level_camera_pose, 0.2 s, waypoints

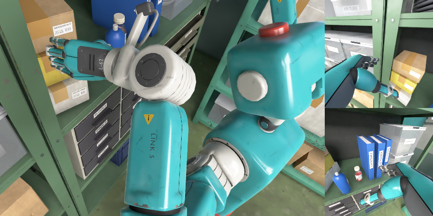R 189 327 644, -73 67 -14, -18 0 98, 63, tips 10 -8 81, 14 69 82, 3 70 83, -8 70 80, -19 69 68. L -80 261 294, -26 54 80, 97 13 22, 63, tips 10 8 81, 14 -69 82, 3 -70 83, -8 -70 80, -19 -69 68. Camera 1782, 13 80 59, 99 -16 0
R547582411427567486482500598063t500500500i500500500m500500500r500500500l500500500 L480565323474554580597513522063t500500500i500500500m500500500r500500500l500500500

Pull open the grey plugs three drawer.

L480565323474554580597513522061t500495501i500504501m500506500r500506500l500504502
